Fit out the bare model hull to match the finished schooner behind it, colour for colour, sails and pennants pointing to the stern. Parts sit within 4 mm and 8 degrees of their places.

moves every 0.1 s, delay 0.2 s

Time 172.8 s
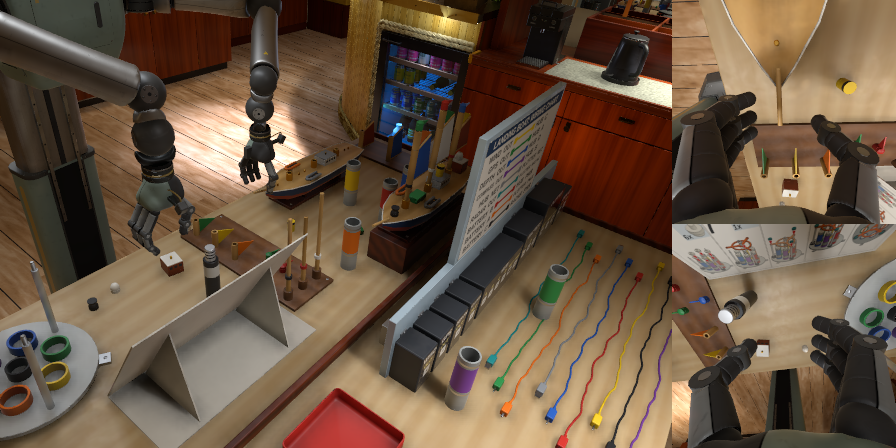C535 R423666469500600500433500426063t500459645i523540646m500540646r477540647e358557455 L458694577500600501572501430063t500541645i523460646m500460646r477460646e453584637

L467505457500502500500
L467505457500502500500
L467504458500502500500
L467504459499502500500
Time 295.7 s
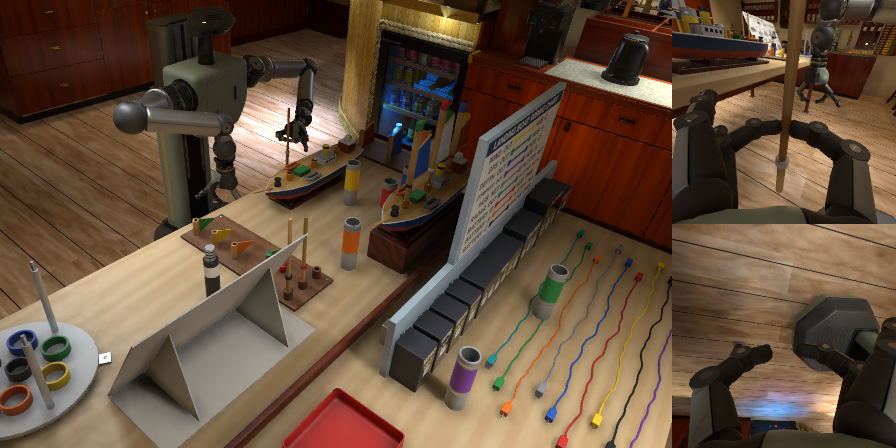C535 R418756639496600504408495538024t500478629i523602629m500520631r477602629e357664609 L467725714479500402402500521004t500513629i523421645m500491630r477423645e476700858

R499494501e501494500 L499494500
hold
hold
hold
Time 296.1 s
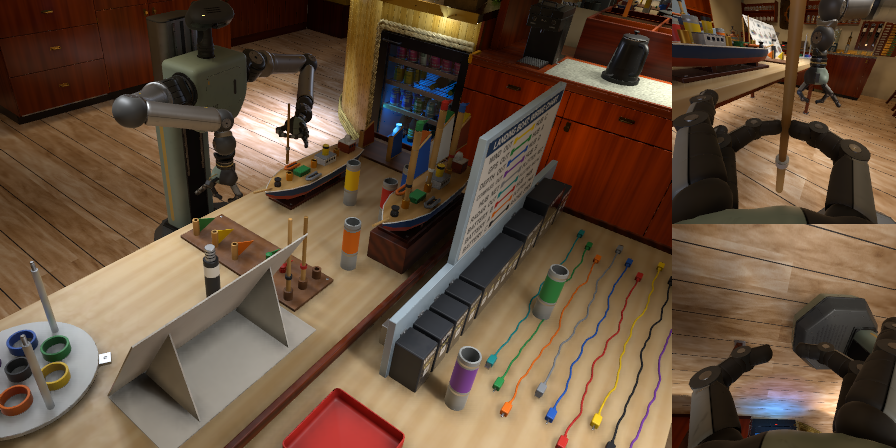C535 R418753639496600504408495538024t500478629i523602629m500520631r477602629e357659608 L467722714479500402402500521004t500513629i523421645m500491630r477423645e476694857

hold
R500498500 L499498501
R500495500e501496500 L499495501e500497500
R499490500e501491500 L499491500e500492500
R499486501e501486500 L499486500e500487499
R499483501e501483500 L499482501e501483499
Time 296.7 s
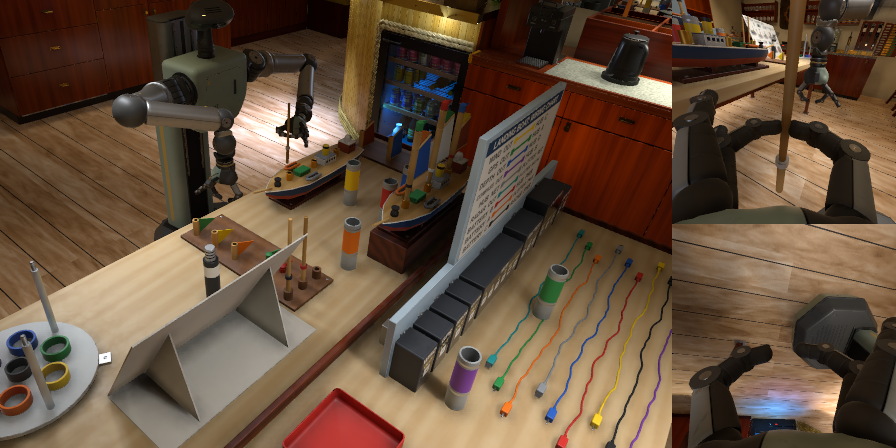C535 R418752639496600504408495539024t500478629i523602629m500520631r477602629e357658608 L467722714479500402402500521004t500513629i523421645m500491630r477423645e476694858

R499479500e501481500 L499479501e500481500
R499475500e500478500 L499475500e500478500
R500472501e500476500 L499472500e500476500
R500473501e501476500 L500473500e500476500
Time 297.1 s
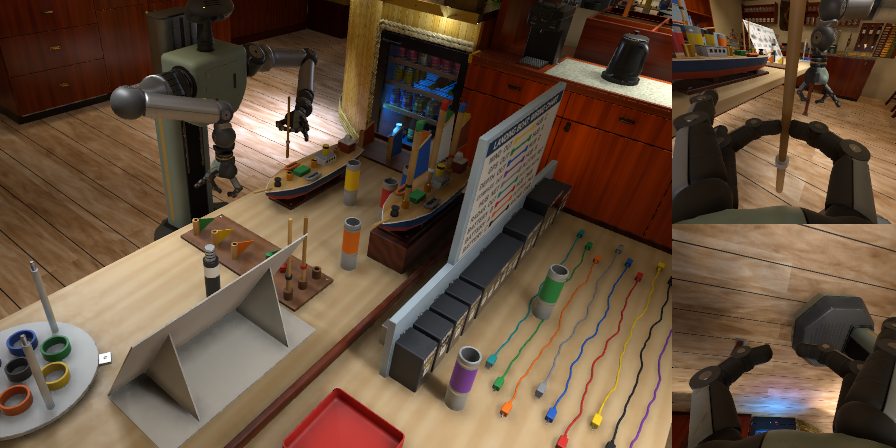C535 R418744639496600504408495538024t500478629i523602629m500520631r477602629e357651608 L467714714479500402402500521004t500513629i523421645m500491630r477423645e476687858

R499477500e501477500 L500477501e500478500
R499478500e501478500 L499478501e500478500
R500477500e501478500 L499477500e501478500
R499479500e501479500 L499478500e501479499
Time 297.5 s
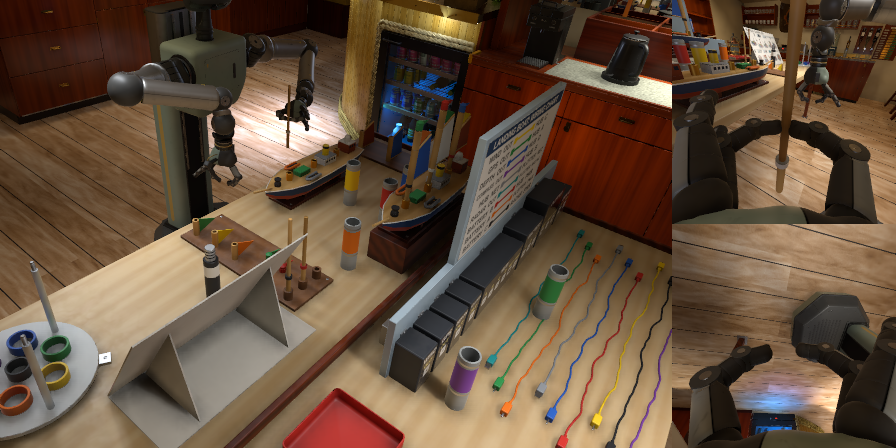C535 R418733639496600504408495538024t500478629i523602629m500520631r477602629e357641609 L467703714479500402402500521004t500513629i523421645m500491630r477423645e476677858

R499479500e501479500 L499479501e500480499
R499478501e501478500 L499478501e500479500
R499477501e501478500 L499477501e500479500
R499478500e501479500 L500478500e501479499
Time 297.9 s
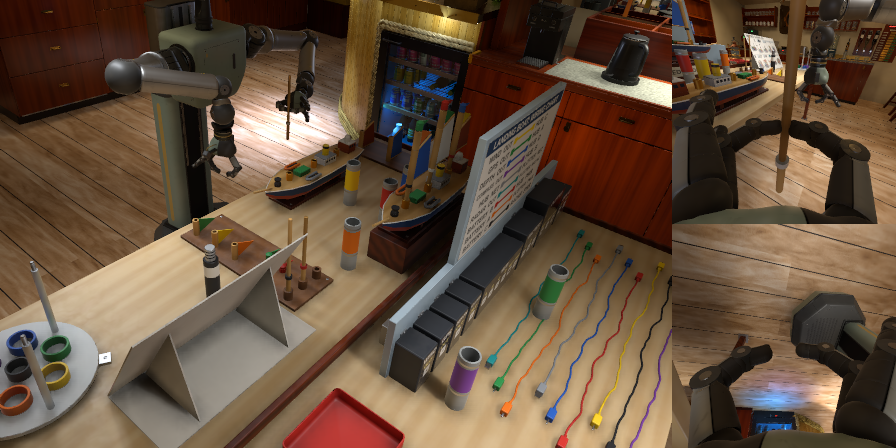C535 R418725639496600504408495538024t500478629i523602629m500520631r477602629e357632609 L467694714479500402402500521004t500513629i523421645m500491630r477423645e476667858

R500478500e501479500 L499479500e501479499
R500477500e501478500 L499477500e501479500
R499479501e501479500 L499478501e500480500
R499480501e501480500 L499480501e500481499
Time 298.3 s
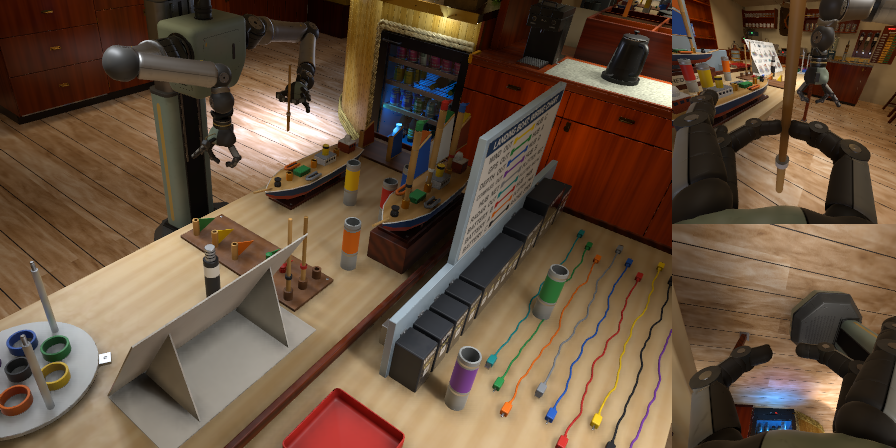C535 R418714639496600504408495538024t500478629i523602629m500520631r477602629e357622609 L467684714479500402402500521004t500513629i523421645m500491630r477423645e476658858

R499480501e501480500 L499480501e501481499
R499480500e501481500 L499480500e501482499
R499480500e501481500 L499480500e500481499
R499478500e501479500 L499478500e500479499
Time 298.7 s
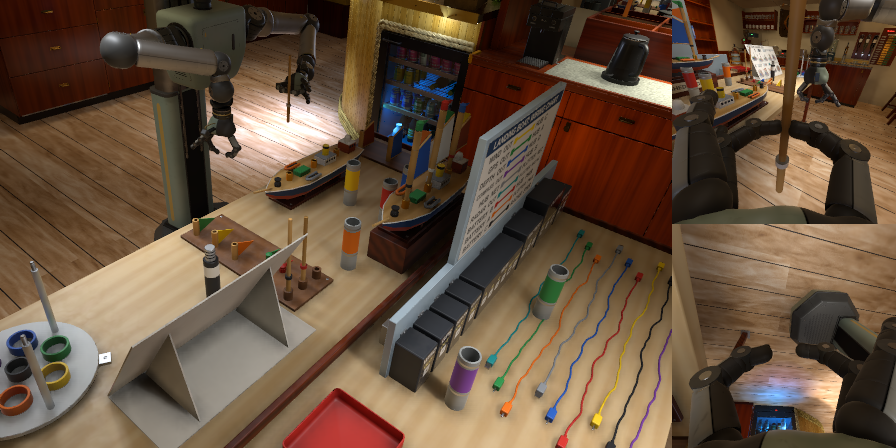C535 R418705639496600504408495539024t500478629i523602629m500520631r477602629e357613609 L467675714479500402402500521004t500513629i523421645m500491630r477423645e476649858

R499478501e502477500 L499478501e501478499
R499479501e502478500 L499479501e501479499
R499479500e501479500 L500479501e500480499
R500477500e501479500 L499477500e500479500
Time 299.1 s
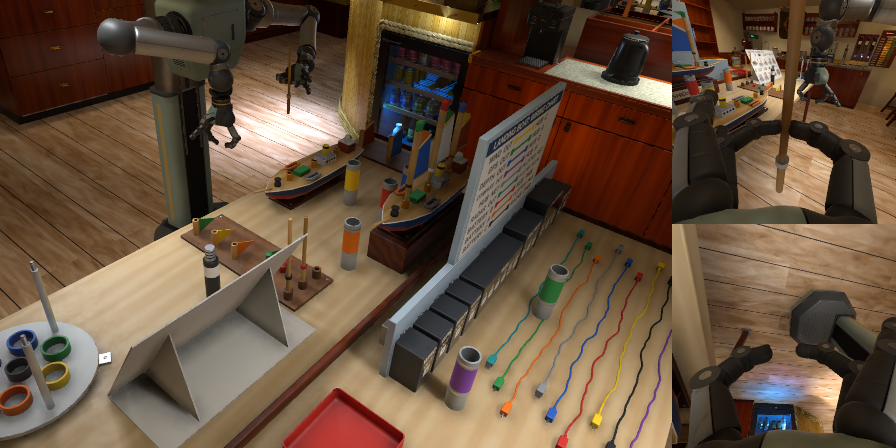C535 R418696639496600504408495539024t500478629i523602629m500520631r477602629e357604609 L467666714479500402402500521004t500513629i523421645m500491630r477423645e476640858

R499478501e502479500 L499478500e501479499
R499482501e502479500 L499481500e501480499
R499486500e503482500 L499486501e501483498
R499490500e502489500 L499491501e501489499
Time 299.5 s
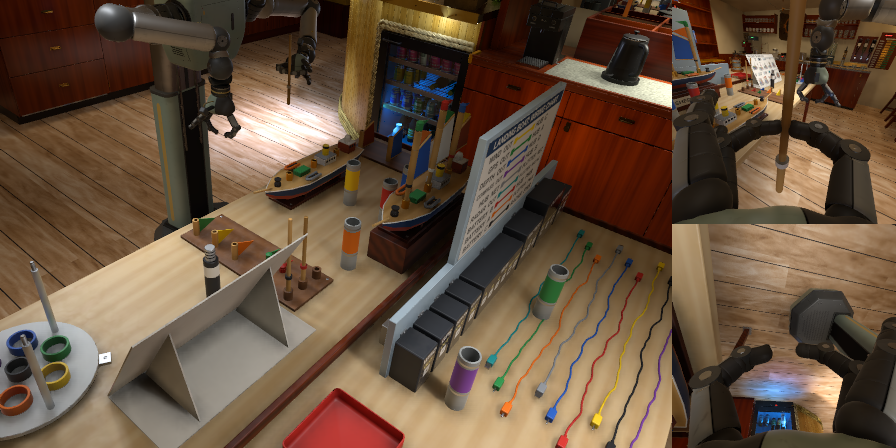C535 R418687639496600504408495539024t500478629i523602629m500520631r477602629e357595608 L467657714479500402402500521004t500513629i523421645m500491630r477423645e476630858

R499494501e501495500 L499494500
L499497500
hold
hold
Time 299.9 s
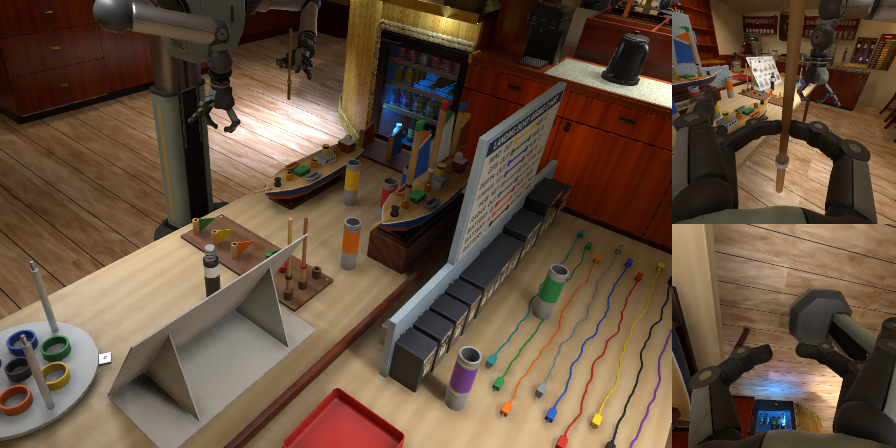C535 R418683639496600504408495538024t500478629i523602629m500520631r477602629e357590608 L467653714479500402402500521004t500513629i523421645m500491630r477423645e476625857

L503499489
L507499477
L511499465
L513499457
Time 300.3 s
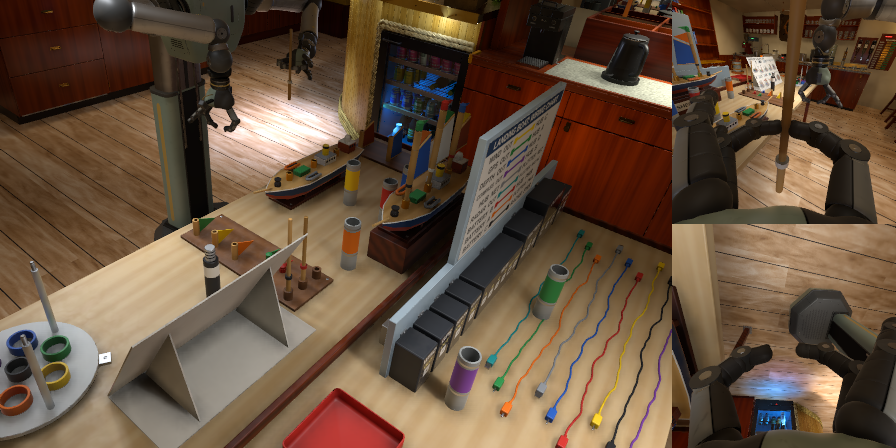C535 R418683639496600504408495539024t500478629i523602629m500520631r477602629e357590608 L468652711479500402402500521004t500513629i523421645m500491630r477423645e478626856

L514499453
L514499452
L515499452e521514452
L515499452
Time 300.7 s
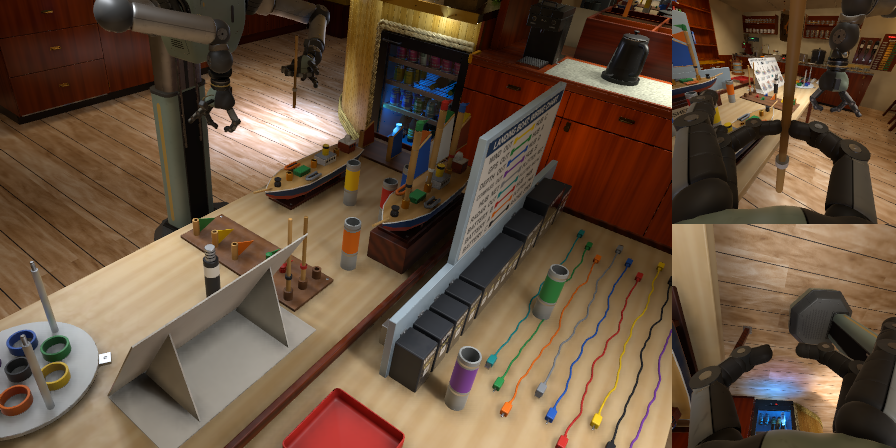C535 R418683639496600504408495538024t500478629i523602629m500520631r477602629e357590608 L475652692479500402402500521004t500513629i523421645m500491630r477423645e487636841

L515499452
L515500452
L515499452
L515499452e507502451
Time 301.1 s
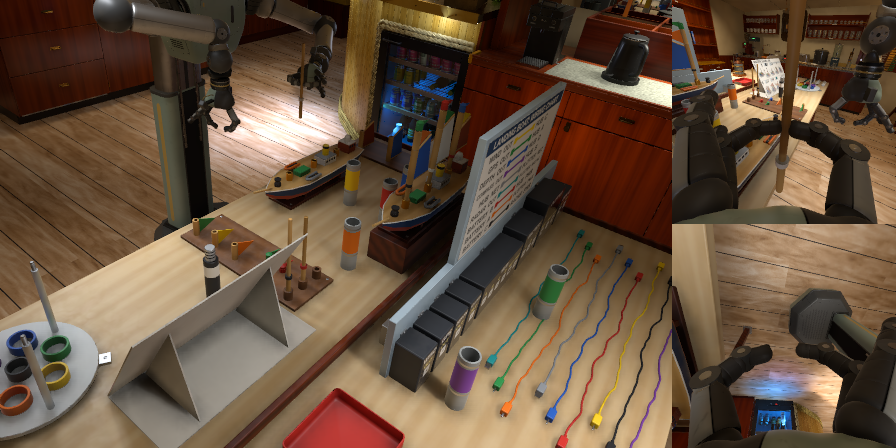C535 R418683639496600504408495538024t500478629i523602629m500520631r477602629e357590608 L482652670479500402402500521004t500513629i523421645m500491630r477423645e495642820

L515499452
L515499453500499499500
L516499452
L516501454
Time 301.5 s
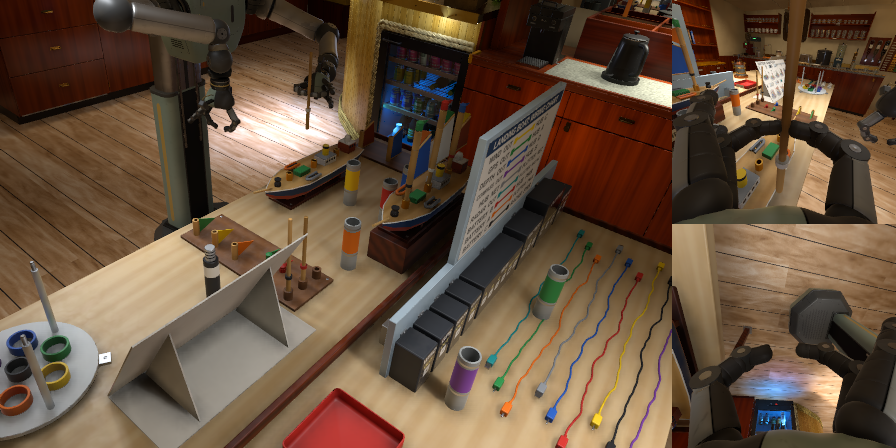C535 R418683639496600504408495538024t500478629i523602629m500520631r477602629e357589608 L489652648479500402402499521004t500513629i523421645m500491630r477423645e499644799

L513508460
L510515469
L506520483
L502519496
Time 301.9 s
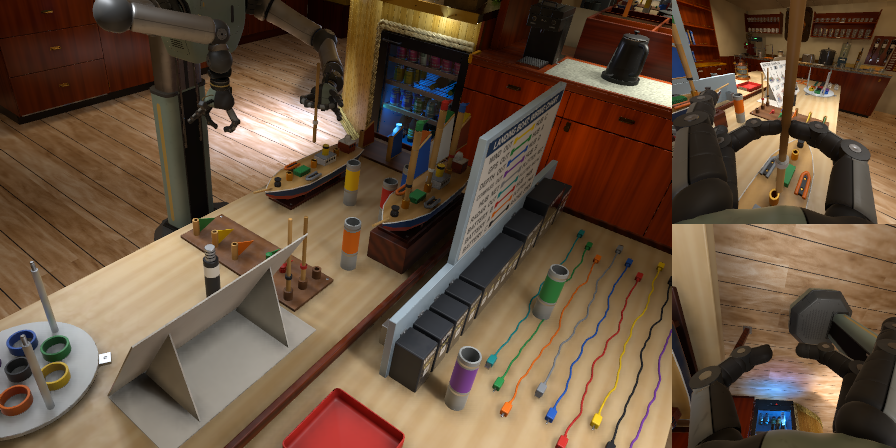C535 R418683638496600504408495538024t500478629i523602629m500520631r477602629e357589608 L495655629479500402402500521004t500513629i523421645m500491630r477423645e497644778

L500511502
L500502502
hold
hold
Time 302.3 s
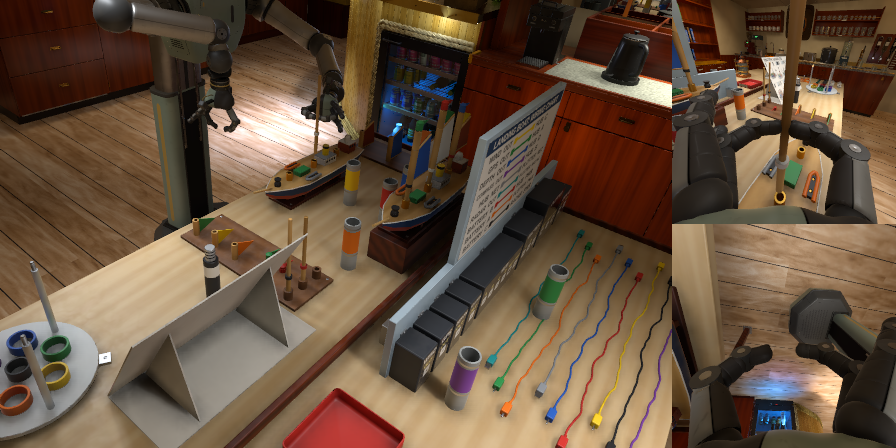C535 R418683639496600504408495538024t500478629i523602629m500520631r477602629e357589608 L496662626479500402402500521004t500513629i523421645m500491630r477423645e494648772

hold
hold
L499498503
L499498504
hold
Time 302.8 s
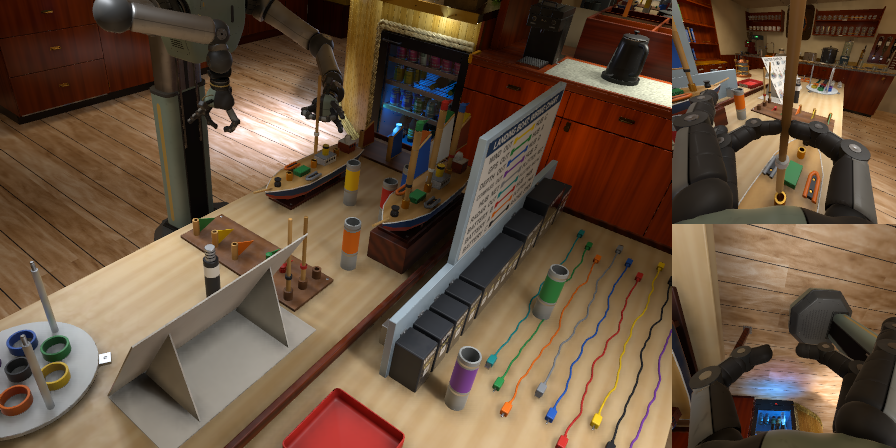C535 R418683638496600504408495538024t500478629i523602629m500520631r477602629e357589608 L496662625479500402402500521004t500513629i523421645m500491630r477423645e494648772

L500499502
hold
hold
L498503501
L497507500
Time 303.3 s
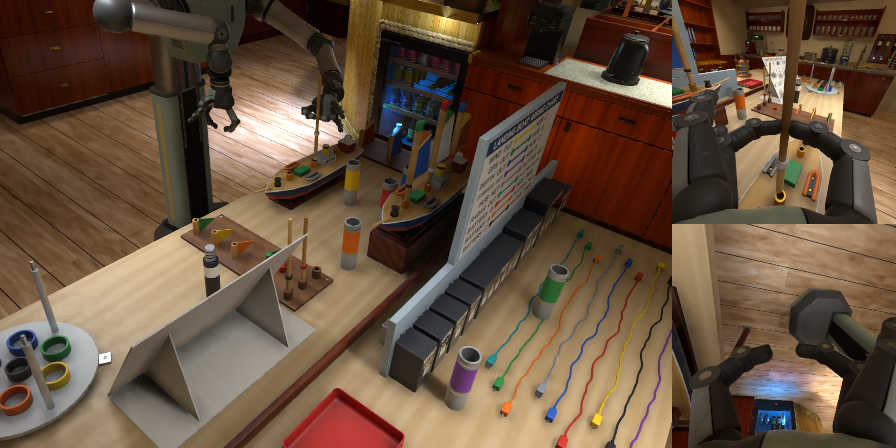C535 R418683638496600504408495538024t500478629i523602629m500520631r477602629e357589608 L496662626479500402402500521004t500513629i523421645m500491630r477423645e494648772

L498509500
L499507501
L499506502
L499504502
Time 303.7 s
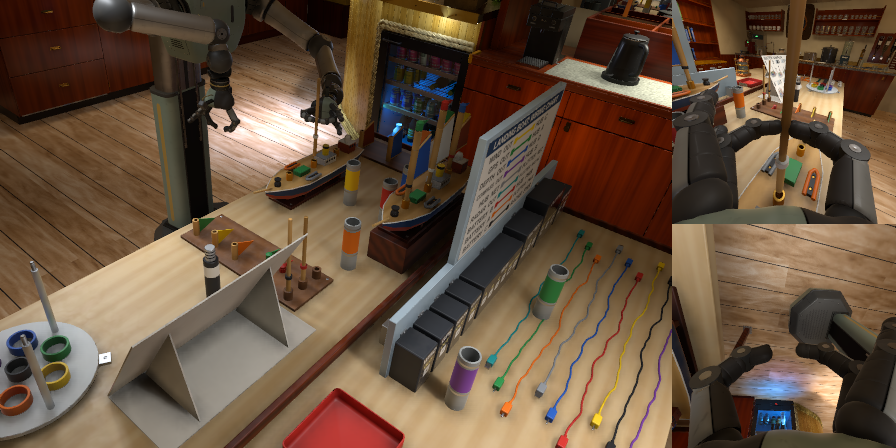C535 R418683638496600504408495538024t500478629i523602629m500520631r477602629e357589608 L496664626479500402402500521004t500513629i523421645m500491630r477423645e493649771

hold
L499500501
hold
hold
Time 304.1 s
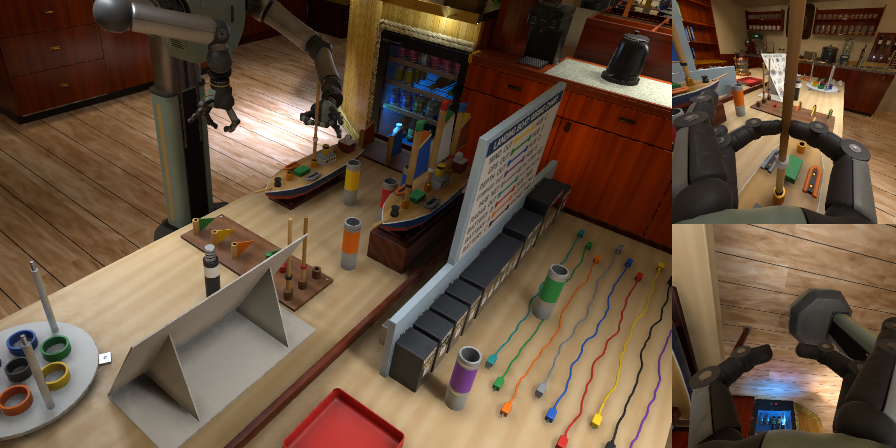C535 R418683638496600504408495538024t500478629i523602629m500520631r477602629e357589608 L496667626479500402402500521004t500513629i523421645m500491630r477423645e492650771

L500500502
L500502502
L499503502
L499503501
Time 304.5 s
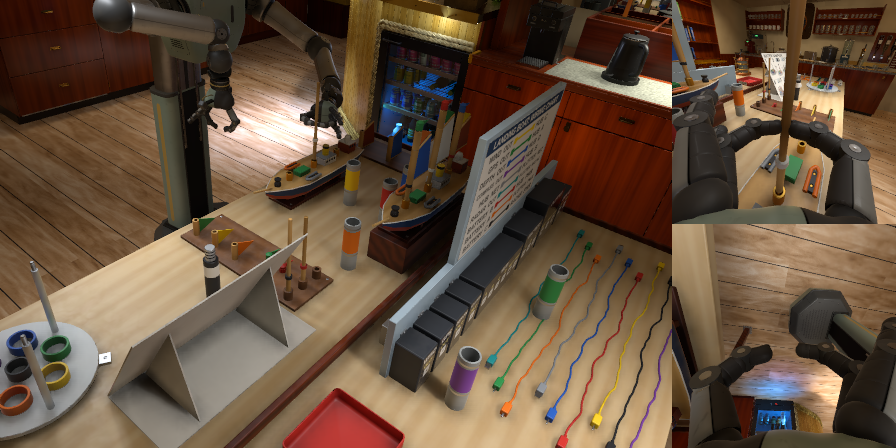C535 R418683638496600504408495538024t500478629i523602629m500520631r477602629e357589608 L496667626479500402402500521004t500513629i523421645m500491630r477423645e492650771

L499502501
L499502501
hold
hold
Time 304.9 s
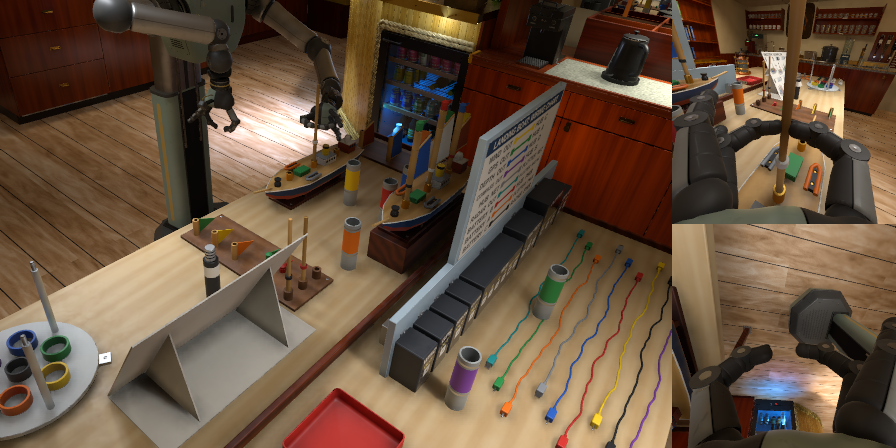C535 R418683638496600504408495538024t500478629i523602629m500520631r477602629e357589608 L495669625479500402402500521004t500513629i523421645m500491630r477423645e491651771

hold
L500502503
L501506503
L501508503
L500508502
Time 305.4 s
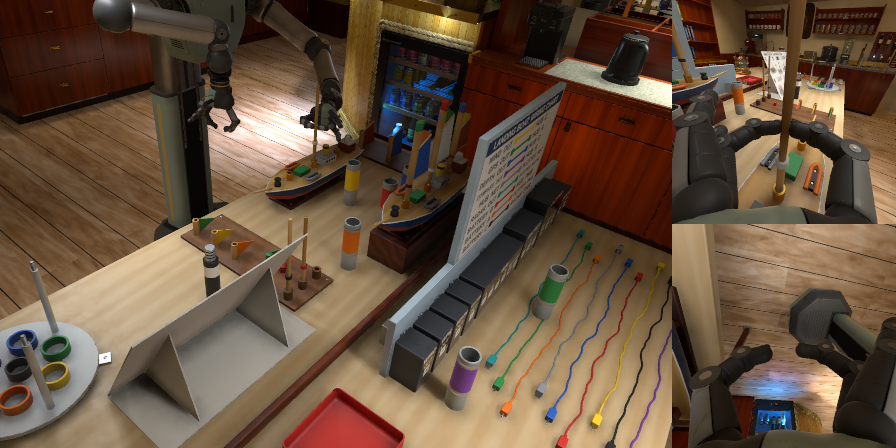C535 R418683638496600504408495538024t500478629i523602629m500520631r477602629e357589608 L495670626479500402402500521004t500513629i523421645m500491630r477423645e491652771

L500508502
L499506502
L500503502
hold
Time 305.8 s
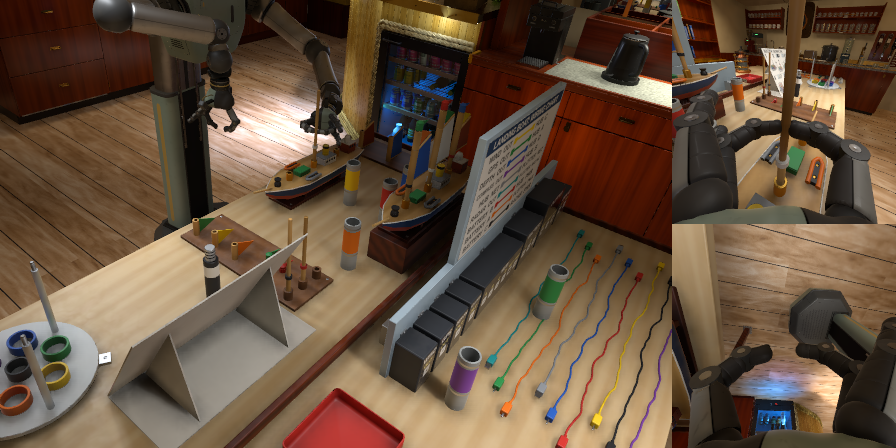C535 R418683638496600504408495538024t500478629i523602629m500520631r477602629e357589608 L496674626479500402402500521004t500513629i523421645m500491630r477423645e490653770

L500500502
hold
Lt500496498i500501500m500508495
Lt500499500i500501500m500503499
Lt500501500i500499500m500499500
Li500499500
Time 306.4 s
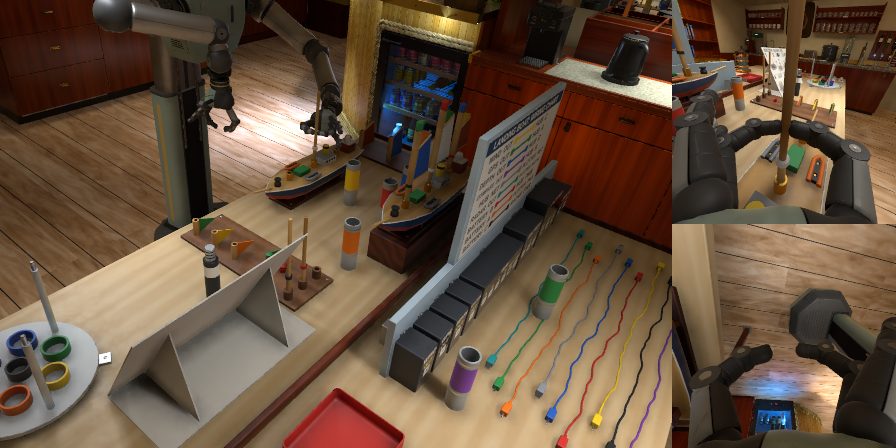C535 R418683638496600504408495538024t500478629i523602629m500520631r477602629e357589608 L496675626479500402402500521005t500514629i523421645m500491630r477423645e490654770

Lt500501499
Lm500499499
Lt500503500m500497500
Lt500507500i500493496m500491500r500492496
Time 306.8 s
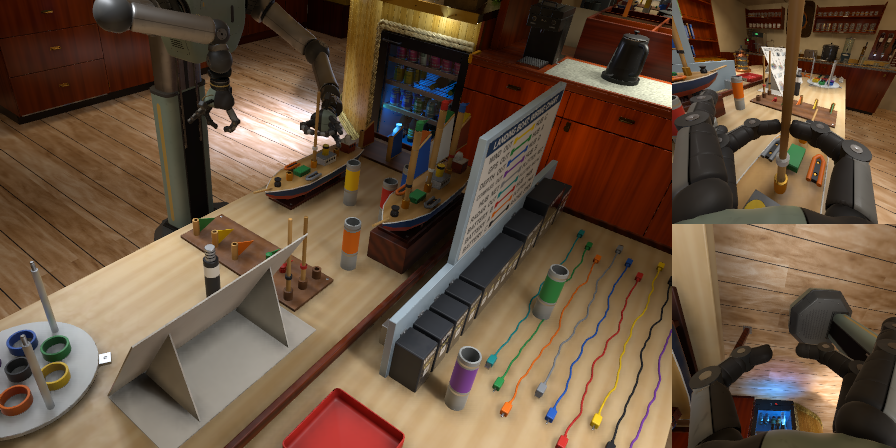C535 R418683638496600504408495538024t500478629i523602629m500520631r477602629e357589608 L496675626479500402402500521008t500515629i523420645m500489631r477423645e490654770

Lt500511501i500488493m500488500r500486492
Lt500510502i500486492m500489500r500482490
Lt500506501i500487491r500484490
Lt500502500i500490492m500497500r500488491
Li500492493r500493494
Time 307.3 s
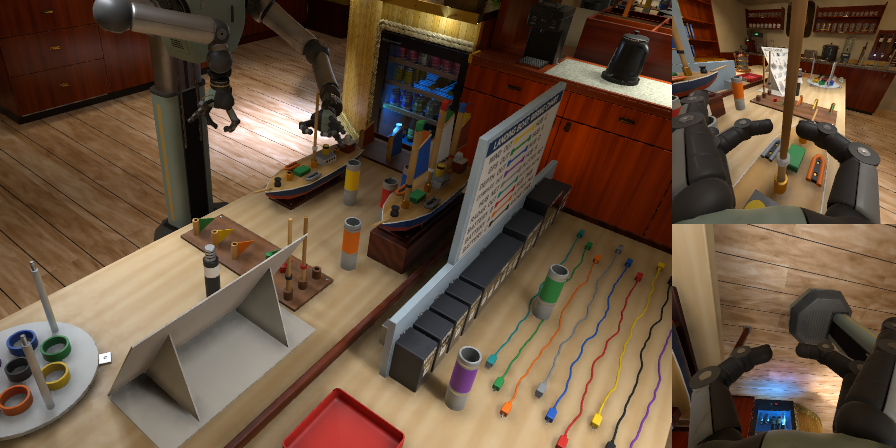C535 R418683638496600504408495538024t500478629i523602629m500520631r477602629e357589608 L496675626479500402402500521027t500524629i523410639m500479631r477411639e490654770

Li500494495
L500499503r500497498
L501499508i500498498
L502499515i500499499
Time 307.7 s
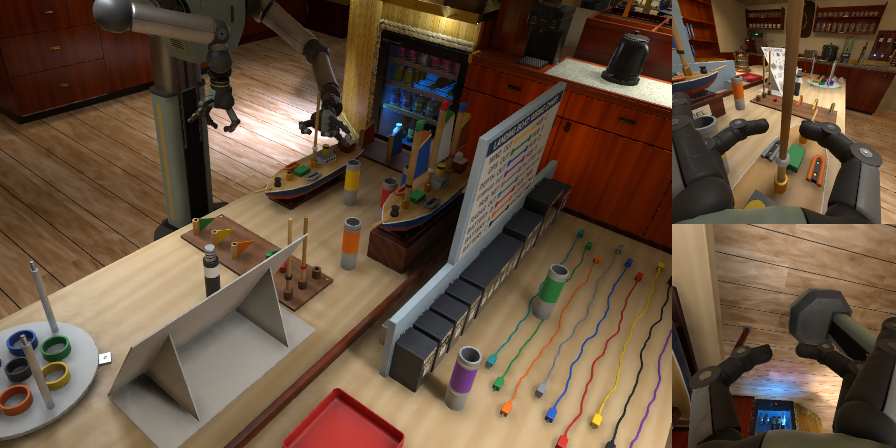C535 R418683638496600504408495538024t500478629i523602629m500520631r477602629e357589608 L496675626479500402402500521032t500526629i523400631m500476631r477399630e490654770

L503499520
L504498521500501500500
L504499521
L503499519
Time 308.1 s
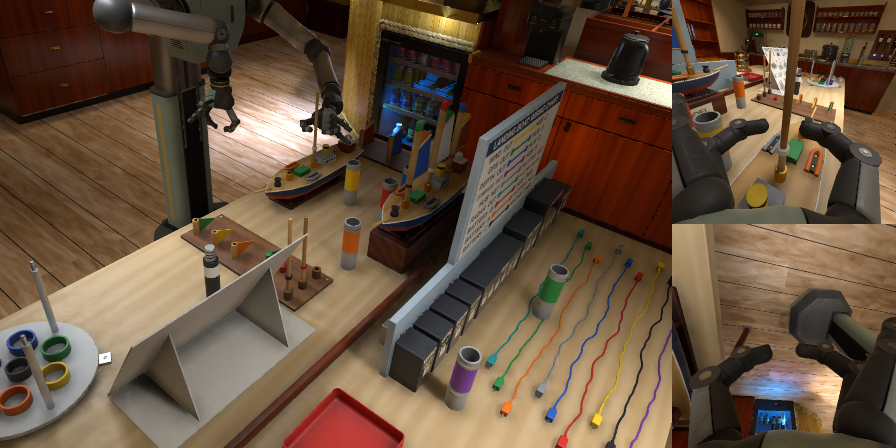C535 R418683638496600504408495538024t500478629i523602629m500520631r477602629e357589608 L497675631480500402402500520032t500526629i523398629m500476631r477397629e491654775

L502499512
hold
L499499501
hold
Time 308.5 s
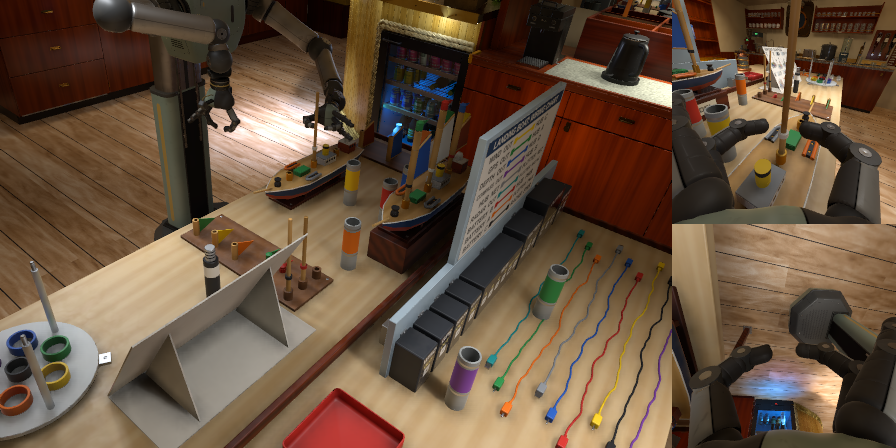C535 R418683639496600504408495538024t500478629i523602629m500520631r477602629e357589608 L499675638479500402402500521032t500526629i523397629m500476631r477397629e492654782

hold
L499499502
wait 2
L500499504502504498500
L501498510507511493500
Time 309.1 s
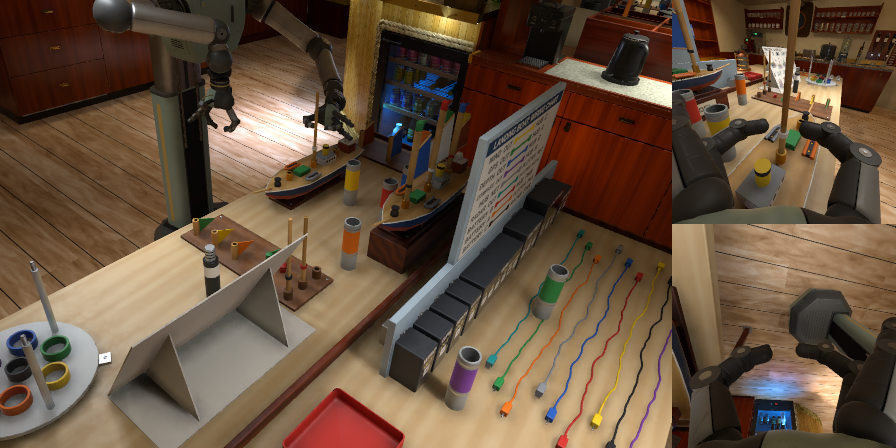C535 R418683638496600504408495538024t500478629i523602629m500520631r477602629e357589608 L498675638479500402402500521032t500526629i523397629m500476631r477397629e492654782

L502497516512516489500
L502497520516519487500e520448490
L502496520517518486500e517445485
L503496518516516485500
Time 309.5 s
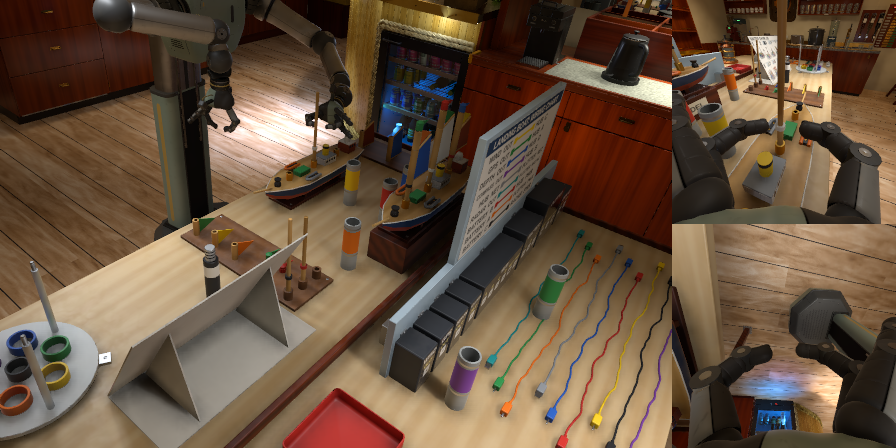C535 R418683638496600504408495538024t500478629i523602629m500520631r477602629e357589608 L498675642466512407406506535032t500526629i523397629m500476631r477397629e497645782

L501497516516515485500
L500497516516514486500
L499496516517513485500
L500496518519512482500
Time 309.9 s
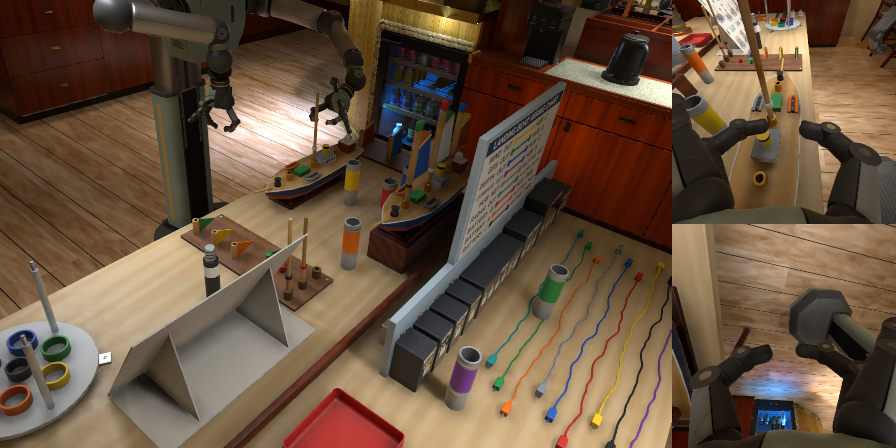C535 R418683639496600504408495538024t500478629i523602629m500520631r477602629e357590608 L499675649451542424420513559032t500526629i523397629m500476631r477397629e502624776

L500496518519511481500
L499496517519509482500
L498497516518506483500e481460470
L498497515517505483500e479462472
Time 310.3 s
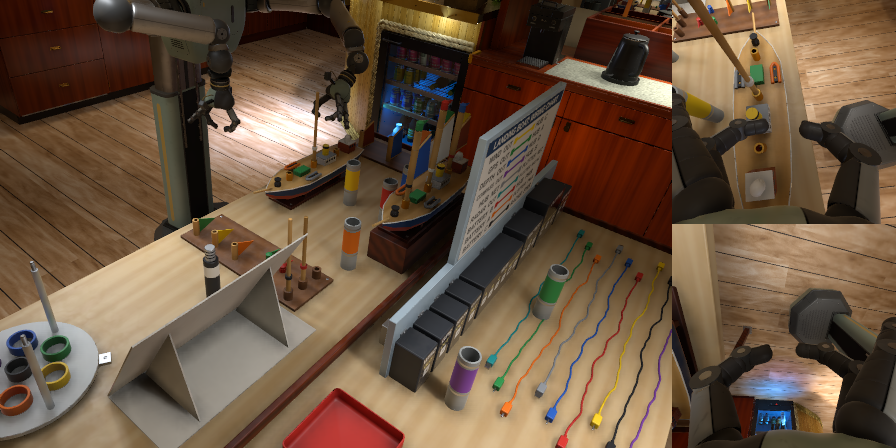C535 R418683638496600504408495538024t500478629i523602629m500520631r477602629e357590608 L499674656452568445434513574032t500526629i523397629m500476631r477397629e500603766

L498498516518504481500
L497498517520502479500
L497498518520500479500
L497498517518498480500
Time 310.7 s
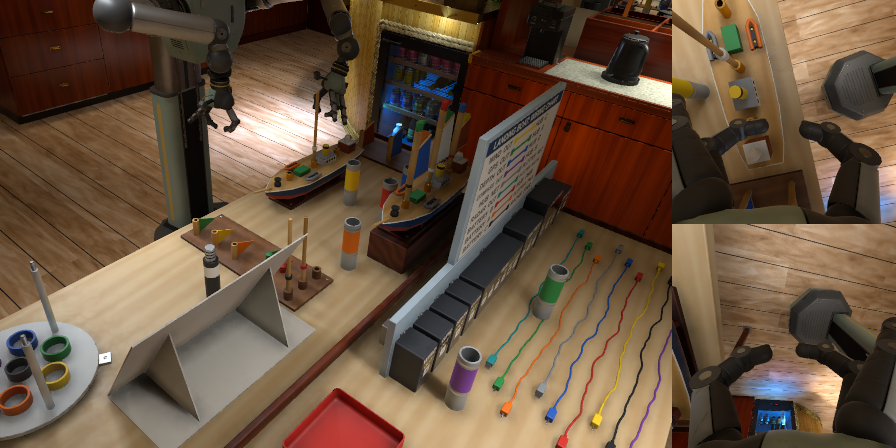C535 R418683638496600504408495538024t500478629i523602629m500520631r477602629e357589608 L499674664471592473444507583032t500526629i523397629m500476631r477397629e492586755

L498499513513498485500
L498500506506500493500
L499500503502500498500
hold
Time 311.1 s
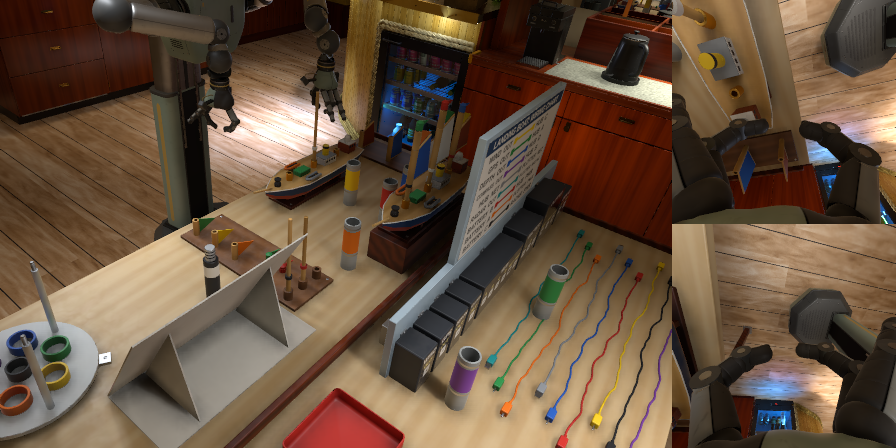C535 R418683638496600504408495538024t500478629i523602629m500520631r477602629e357589608 L498674671498600498444501583032t500526629i523397629m500476631r477397629e481577744

hold
hold
hold
hold
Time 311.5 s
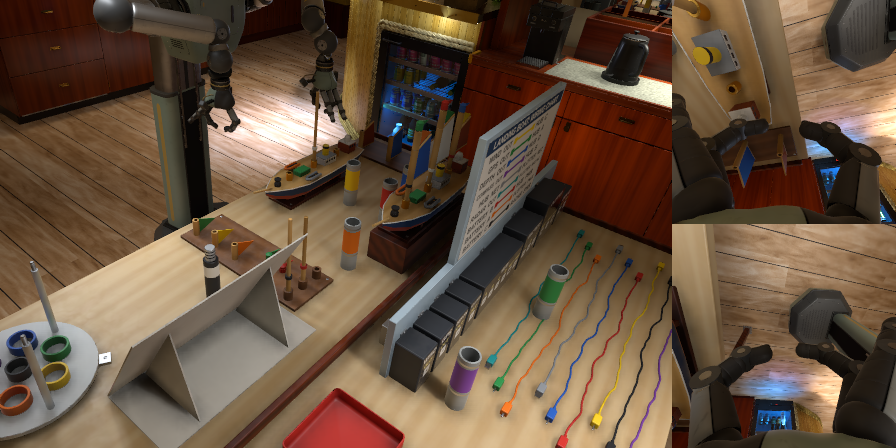C535 R418683639496600504408495538024t500478629i523602629m500520631r477602629e357589608 L498674671500600500444500583032t500526629i523397629m500476631r477397629e480577743

hold
L500500502
hold
hold
